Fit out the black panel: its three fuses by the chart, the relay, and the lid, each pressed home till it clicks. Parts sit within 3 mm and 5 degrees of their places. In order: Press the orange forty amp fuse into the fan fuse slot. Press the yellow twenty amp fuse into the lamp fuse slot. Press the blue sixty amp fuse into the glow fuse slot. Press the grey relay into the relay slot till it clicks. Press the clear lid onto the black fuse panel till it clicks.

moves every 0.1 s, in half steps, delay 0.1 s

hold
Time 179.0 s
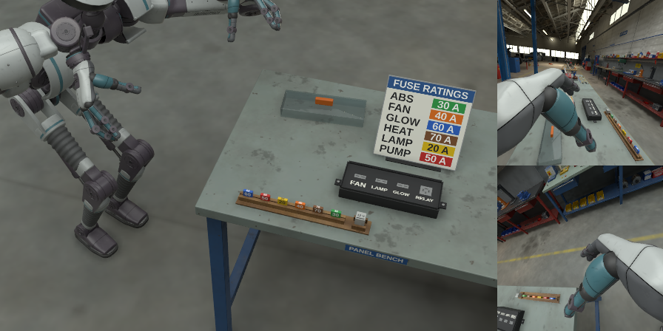C546 R416793582581558493465537414119t521486652i530630654m506630655e281771565 L502788670520567428408539511119t521513652i530370654m506370654e501837793

hold
Li501500500m501500500
Li503500500m502500500
Li503500500m503500500
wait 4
L503504502i501501501
L516522512509502502500t500497501i501506501m500504500
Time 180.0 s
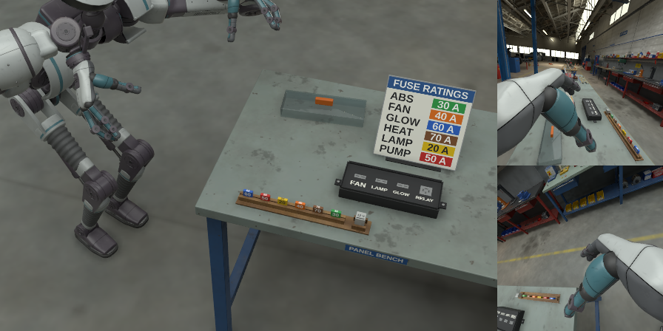C546 R416793582581558493465537414119t521486652i530630654m506630655e281771565 L502788670520567428408539511119t521514652i533371654m509370654e501837793

L528540523515504503500t500493501i500510501m500507500
L523530519510504503500t500490501i500511500m500510500
L510512510504502501500t500489500m500511500
Lt500490500i500505499m500511500
Lt500490500i500507500m500511500
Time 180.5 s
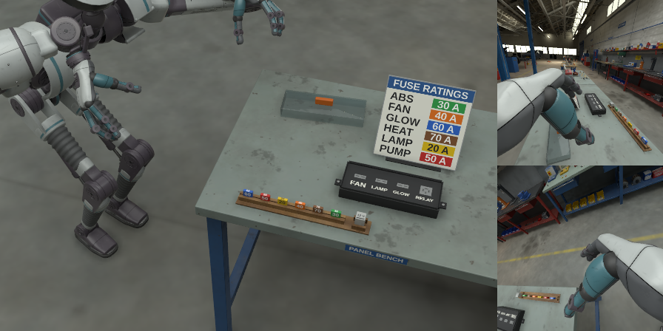C546 R416793582581558493465537414119t521486652i530630654m506630655e281771565 L506794674517572433408536516098t522501653i534384655m509383654e498838800

Lt500490500i500509500m500510500
Lt500489500i500511500m500510500
Lt500489500i500511500m500511500
Lt500489500i500511500m500511500
L500502500t500490500i500511500m500511500
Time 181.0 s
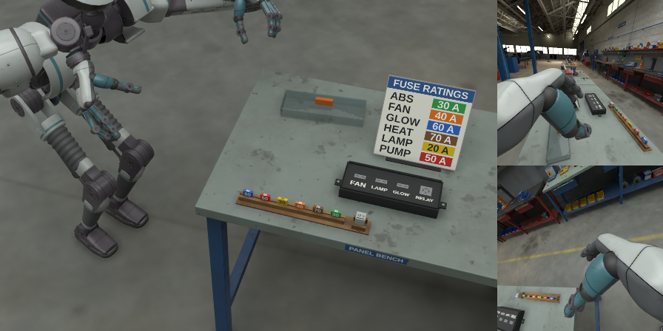C546 R416793582581558493465537414119t521486652i530630654m506630655e281771565 L506794674517572433408536516065t521485653i533400655m509400655e498838800

L503504502502500501500t500491500i500511500m500511500
L506508505t500491500i500506500m500506500
L508510509504502501500t500492500i500505500m500505500
L510514510506502499500t500498499i500504499m500503499e492506514
L512516511507502500500t501482496i499513498m500512497e493506510
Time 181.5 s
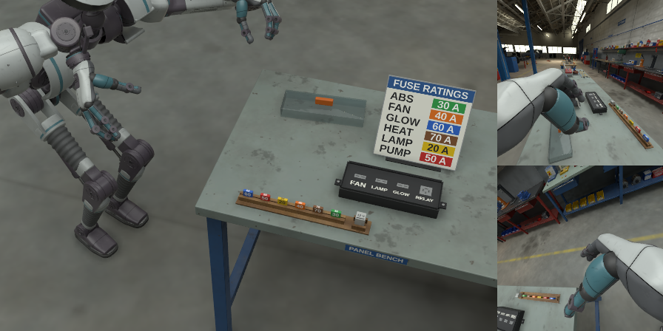C546 R416793582581558493465537414119t521486652i530630654m506630655e281771565 L508796675516574434408536517039t521472653i533412655m509412654e497838802

L513520512508502503500t500499500i500502500m500502500e492510514
L514522515509502502500t500495500i500502500m500502500e490508517
L516526519509504502500t499506502i501495501m500496502e485510524
L517526520509504502500e484508525
L519530521510504503500e484508525
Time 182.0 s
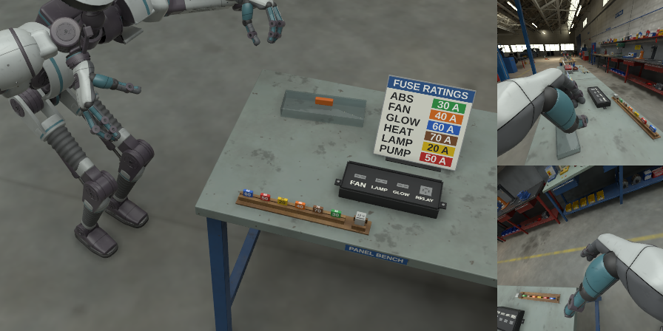C546 R416793582581558493465537414119t521486652i530630654m506630655e281771565 L511802679514579440408533522030t521467653i534417654m509416654e494840807

L519530524512506501500t500502500e481506529
L520534527513506502500e479506532
L520534530513506502500e478504533
L521534533513506502500e477502535
L521534533514508501500e476502539
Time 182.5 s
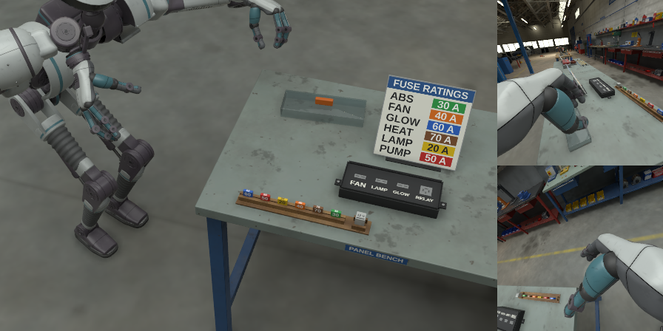C546 R416793582581558493465537414119t521486652i530630654m506630655e281771565 L516810686509585448409528530034t521469653i534415655m509415655e489842814

L519534534514510501500e475500537
L518536536514510501500e474496535
L520534537514508501500e474494535
L519532539514510501500e473490537
L517534540514512501500e472486534
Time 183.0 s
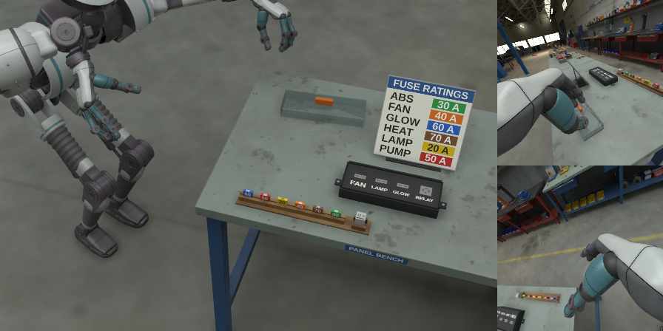C546 R416793582581558493465537414119t521486652i530630654m506630655e281771565 L521820696505591459412523541034t521469653i534415655m509415655e482842824

L516532539514512501500
L516528539514512501500
L514526538514514501500
L514526538514514498500
L514524535514516498500e477470528
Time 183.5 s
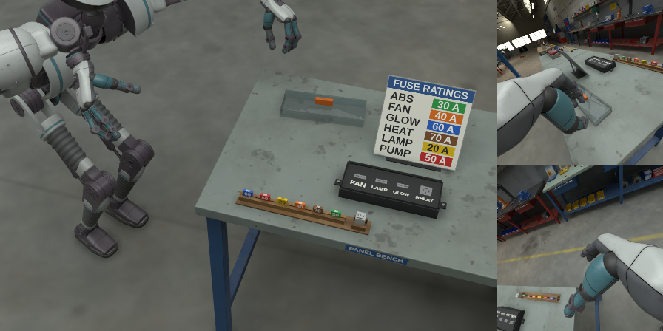C546 R416793582581558493465537414119t521486652i530630654m506630655e281771565 L525827707500596470418517554034t521469653i534415655m509415655e475837834

L514520535514516498500e478462526
L512516531514516498500e480460527
L511514528511516498500e483458520
L511512526511518498500e484458518
L512510524511518496500e485458517
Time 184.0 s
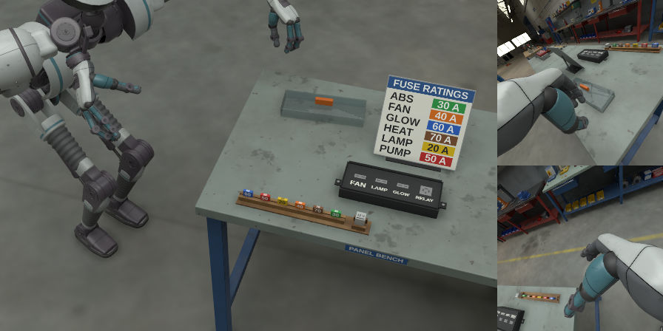C546 R416793582581558493465537414119t521486652i530630654m506630655e281771565 L528832715499598482427512568034t521469653i534415655m509415655e469828841

L511510518511518496500e490460513
Re500502500 L511508516511520496500e494454508
L512502511509520494500
L511500506508520496500
L510506503508520496500
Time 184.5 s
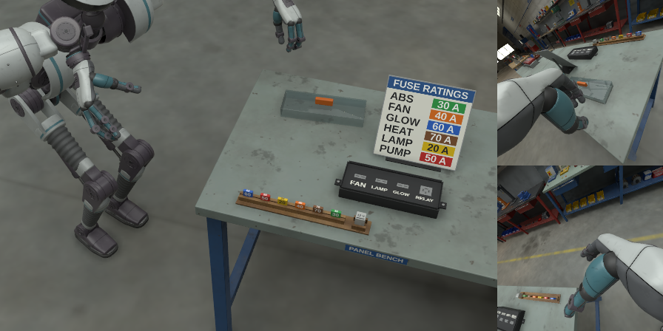C546 R416793582581558493465537414119t521486652i530630654m506630655e281771565 L531834720501600491441508580034t521469653i534415655m509415655e467817844

L511502498508520496500e506456495
L510502493506520495500e508462489
L511504488506522495500e510458487
L511502486505522494500e511460486
L509500484504520495500e510466487
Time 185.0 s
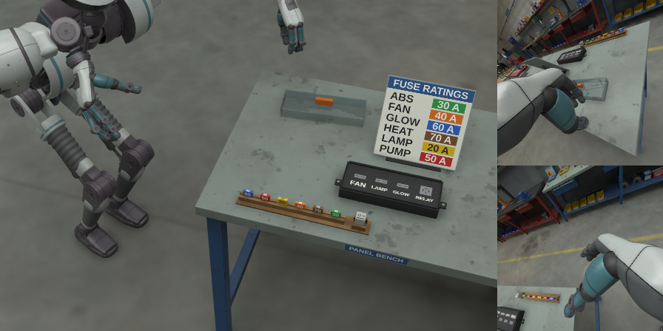C546 R416793582581558493465537414119t521486652i530630654m506630655e281771565 L534835718505600497457504590034t521469653i534415655m509415655e468805842

L507500480504520495500e512466484
L508504479504520495500e516474482
L509504474502518494500e517478480
L507504473501518496500e515474479
L505504474501518496500e515478479
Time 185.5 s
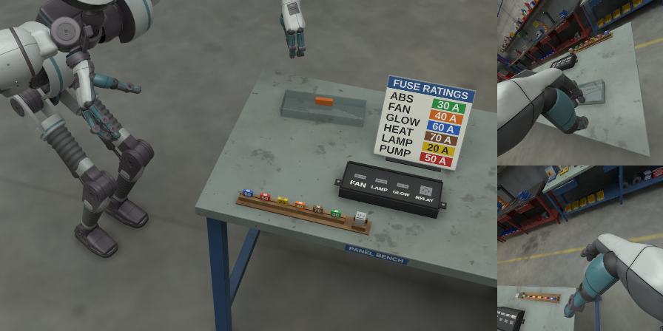C546 R416793582581558493465537414119t521486652i530630654m506630655e281770565 L536835712509600499475503597034t521469653i534415655m509415655e472796837

L506502472501516496500e517478477
L506504472501516496500e517480477
L504508471500514497500e518484476
L503506472500514497500e516492482
L503506472498514496500
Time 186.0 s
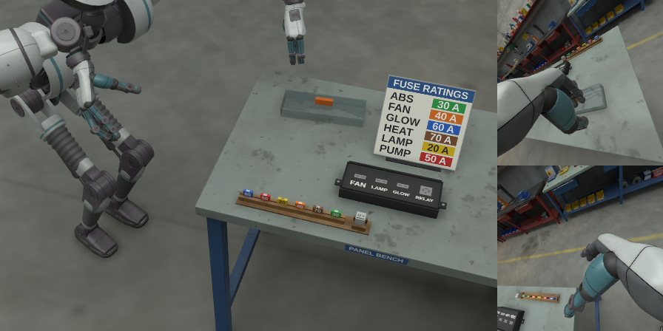C546 R416793582581558493465537414119t521486652i530630654m506630655e281771565 L538836704512599498489503599034t521469653i534415655m509415655e476791831

L503506475498512496500
L502506477498510499500
L501504478498510499500
L500506480498508499500e512498484
L500506483500508497500e511504488
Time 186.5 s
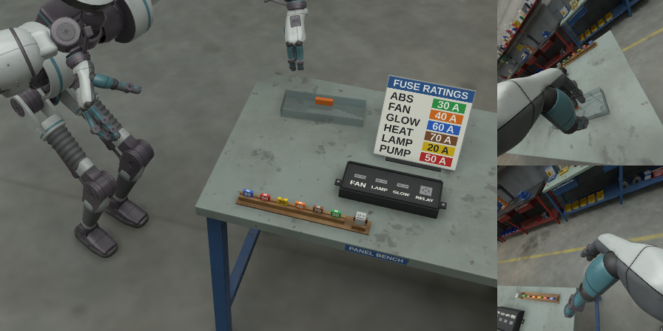C546 R416793582581558493465537414119t521486652i530630654m506630655e281771565 L538838698514599496500504600034t521469653i534415655m509415655e480788826

L501504486498506499500
L501502488498504499500
L502504491498504499500
hold
L500500497
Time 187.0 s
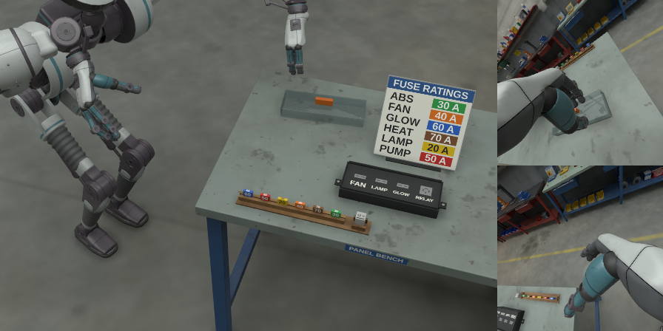C546 R416793582581558493465537414119t521486652i530630654m506630655e281771565 L539839694515599494504505600034t521469653i534415655m509415655e482787823

hold
L500500500
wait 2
B501499499
B505496497
B512491494
B519485489
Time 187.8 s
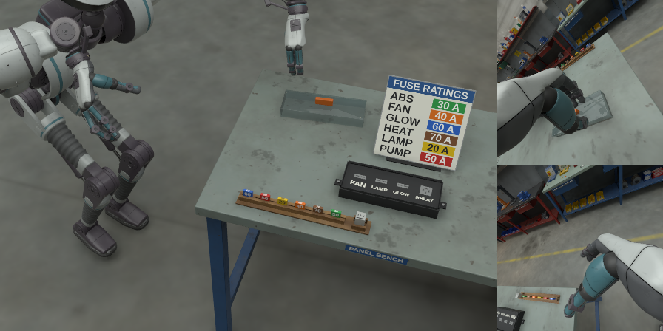C546 R416792581581558492465537414119t521486652i530630654m506630655e280771564 L539839693515599494505506600034t521469653i534415655m509415655e482788822

B526479485
B532474482
B537470479
B541467477
B544464475
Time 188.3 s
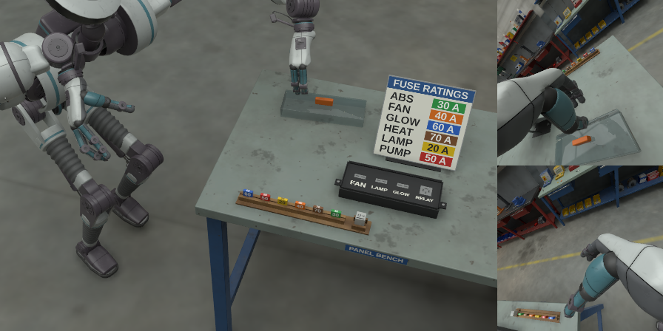C546 R412792559580558488460537416119t521486652i530630654m506630655e277771550 L541839664515599493510506599034t521469653i534415655m509415655e493788796

B546462474
B547462473
B547462473
B546463473
B543464475
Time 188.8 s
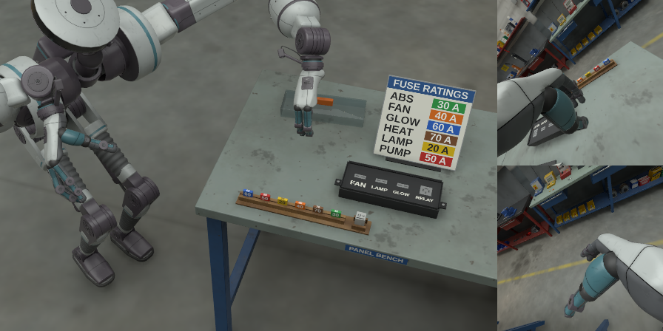C546 R404793522579558480452537420119t521486652i530630654m506630655e268771527 L543839614514599492520505598034t521469653i534415655m509415655e507787751

B540467477
B536470479
B531475482
B525480485
B519485489
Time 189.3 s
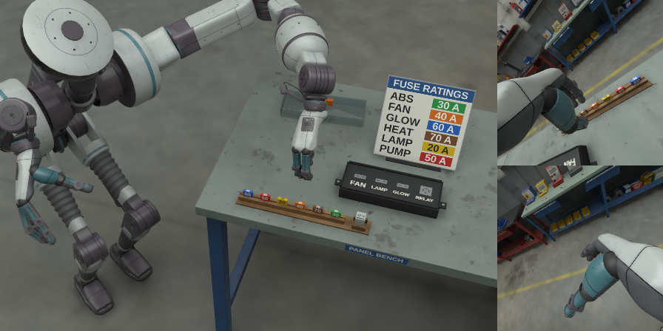C546 R394793492577558474446537425119t521486652i530630654m506630655e259771508 L540839572514599491528505596034t521469653i534415655m509415655e515787712

B512491493
B505496498
hold
hold
hold
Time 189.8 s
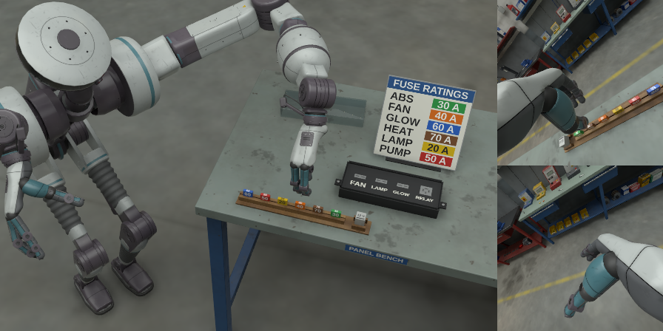C546 R391793484576558472445537426119t521486652i530630654m506630655e256771503 L538839561513599490530505595034t521469653i534415655m509415655e517787701

hold
hold
L506528499500502500500
L512554501
L514558501500502500500
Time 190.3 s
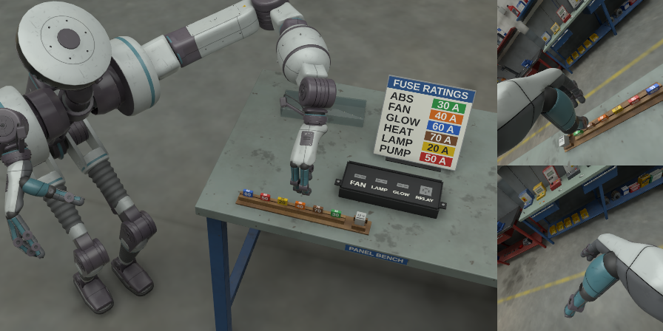C546 R391793484576558472444537426119t521486652i530630654m506630655e256771503 L539841561513599490530505595034t521469653i534415655m509415655e517788701

L510540500
L503520500
hold
hold
hold
